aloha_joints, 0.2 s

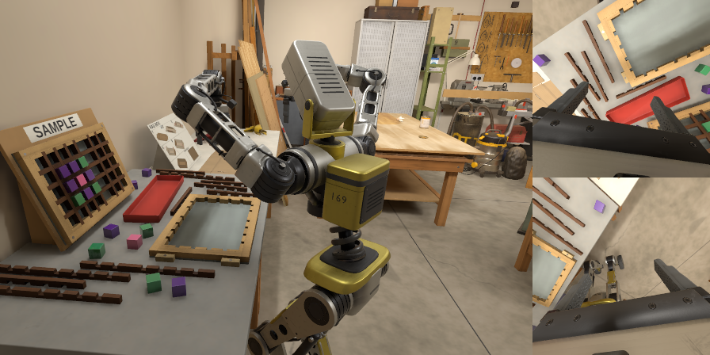R joints -17 136 39 96 135 -97 32, 379 -283 298, 0 0 -100, 0 -100 0, 110. L joints 125 15 -105 70 -57 97 -127, 481 65 246, 0 0 -100, 0 100 0, 110. Torso joints 354. Base. Camera -453 799 536, 63 -69 -35, -73 -68 3
[2.178, 0.264, -1.832, 1.227, -0.993, 1.692, -2.220, 1.00, -0.289, 2.372, 0.682, 1.671, 2.362, -1.700, 0.554, 1.00, 0.354, 0.000, 0.000, 0.000]

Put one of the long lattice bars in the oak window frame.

[2.179, 0.267, -1.832, 1.231, -0.993, 1.691, -2.219, 1.00, -0.287, 2.372, 0.682, 1.673, 2.362, -1.700, 0.555, 1.00, 0.354, 0.004, 0.000, 0.004]
